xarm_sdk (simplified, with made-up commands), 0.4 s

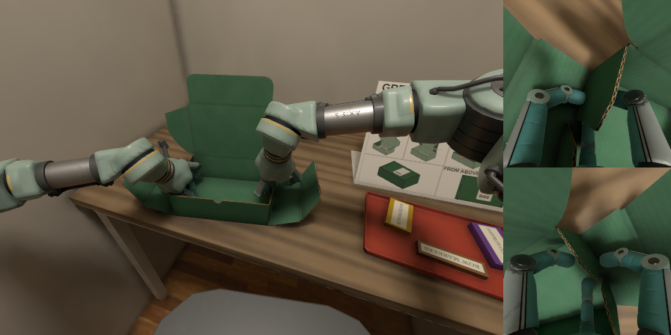R 546 22 850, 38 5 -92, -79 -50 -35, 40, tips 0 -27 132, 24 14 132, -24 14 133. L 549 259 814, 61 -8 -79, 65 -52 56, 0, tips 0 8 131, 10 -5 133, -5 -1 131. Base. Head 8 38. Camera 109 13 1249, 77 11 -63, 14 -99 0
right.set_servo_cartesian([545.5, 21.6, 849.7, -159.2, -8.4, -60.7])
right.set_gripper_position(237)
right.move_thumb(0.0, -27.4, 132.5)
right.move_index(24.4, 13.7, 132.3)
right.move_middle(-24.1, 14.1, 132.8)
left.set_servo_cartesian([549.4, 259.0, 813.6, 144.7, -15.5, 61.9])
left.set_gripper_position(0)
left.move_thumb(0.0, 7.6, 131.1)
left.move_index(9.9, -5.2, 132.9)
left.move_middle(-5.2, -1.1, 131.5)
base.move(0.0, 0.0, 0.0)
head.move(8.3, 38.5)

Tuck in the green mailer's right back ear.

right.set_servo_cartesian([545.2, 18.3, 835.4, -159.1, -8.4, -60.8])
right.set_gripper_position(164)
right.move_thumb(0.0, -23.8, 131.4)
right.move_index(18.5, 10.4, 131.3)
right.move_middle(-17.3, 10.0, 130.8)
left.set_servo_cartesian([547.6, 259.0, 804.3, 143.9, -15.8, 61.8])
left.set_gripper_position(65)
left.move_thumb(0.0, -7.4, 119.1)
left.move_index(-14.1, 8.5, 109.9)
left.move_middle(14.7, 8.8, 110.5)
head.move(8.4, 38.5)
